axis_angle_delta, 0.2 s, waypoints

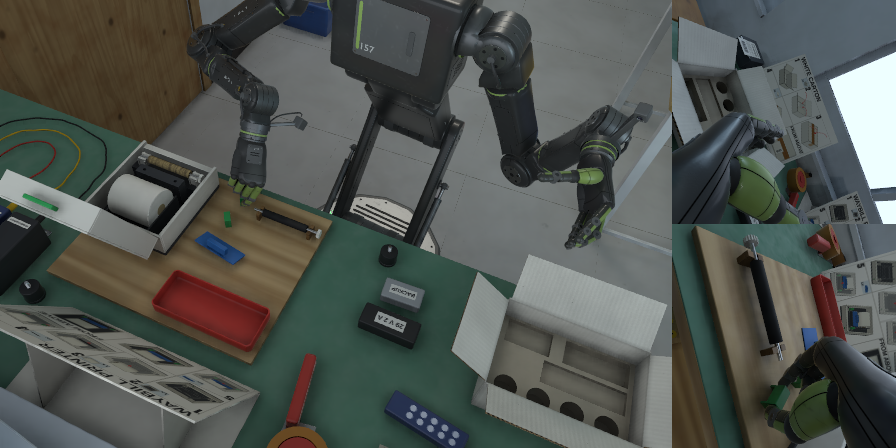R 424 -168 36, 22 -30 -93, 76 64 -3, 13, tips 18 27 124, 15 65 126, 7 45 63, -10 43 56, -22 42 50. L 351 448 310, 83 -55 1, -52 -78 35, 96, tips 15 12 123, 21 -106 124, 4 -106 125, -13 -107 122, -28 -104 102. Base. Camera 1064 369 1004, -55 -26 -79, -49 87 5

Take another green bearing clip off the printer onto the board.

right position: 0.0 0.0 0.1; rotation: 0.50 -0.86 -0.12 0.1; gripper: 1.8; thumb: 0.1 -0.5 0.0; index: 0.0 0.4 0.0; middle: 0.0 0.0 0.0; ring: 0.0 -0.1 0.0; little: 0.1 -0.1 0.1
left position: 0.0 0.0 0.0
